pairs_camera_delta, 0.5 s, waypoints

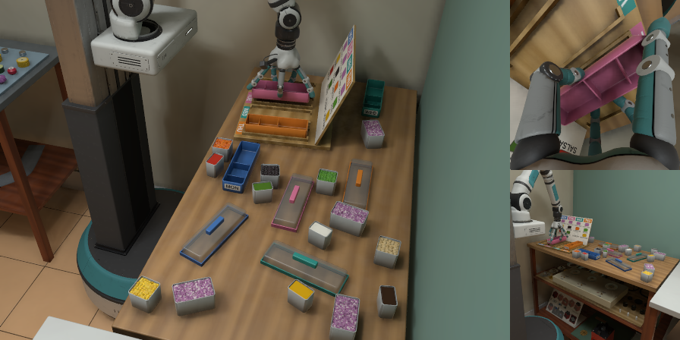R 88 -273 1724, -5 75 65, 15 -64 75, 62, tips 0 -39 146, 102 -32 139, 22 32 146, -23 32 146, -103 -33 137. Base. Camera 954, 2 -77 -64

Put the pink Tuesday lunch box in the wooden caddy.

position x=+4 y=-2 z=-1 rotation rx=+3.1 ry=+1.6 rz=-1.9 grip=-14 thumb thumb_x=+0 thumb_y=+15 thumb_z=-5 index index_x=-1 index_y=+0 index_z=+1 middle middle_x=-5 middle_y=-11 middle_z=-4 ring ring_x=+6 ring_y=-10 ring_z=-4 little little_x=+6 little_y=+1 little_z=+4 | base forward=+0 left=+0 turn_left=+0.0
